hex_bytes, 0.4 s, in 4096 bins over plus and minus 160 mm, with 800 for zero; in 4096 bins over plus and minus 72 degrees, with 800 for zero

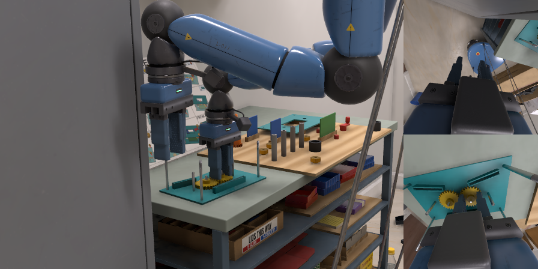R 31 424 1322, 0 100 0, 69 0 73, 28. L -67 277 1004, 0 100 0, 52 0 86, 39. Base. Camera 451, -1 24 97, 100 4 0

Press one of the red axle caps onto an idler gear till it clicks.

7FC7FE75E800800800B4780080080080080080096A800800800
